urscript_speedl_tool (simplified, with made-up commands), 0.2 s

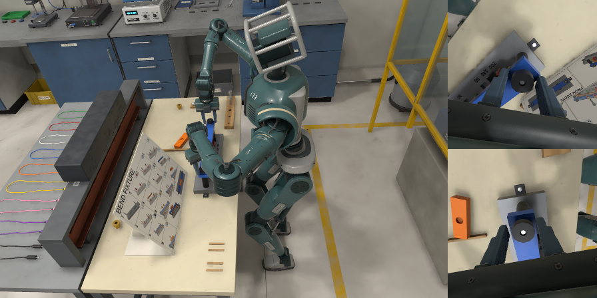R -154 967 1277, 1 100 0, 100 -1 1, 42. L -172 967 946, 0 100 0, -85 0 -52, 42. Base. Camera 1099, -6 67 74, 100 9 0

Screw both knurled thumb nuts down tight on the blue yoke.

right: speedl(in_tool([0.000, 0.002, 0.000, -0.01, -0.01, -1.38]), a=5)
right: rq_move(158)
left: speedl(in_tool([0.000, 0.000, 0.000, 0.00, 0.00, -1.39]), a=5)
left: rq_move(158)
set_base([0.000, 0.000, 0.00])
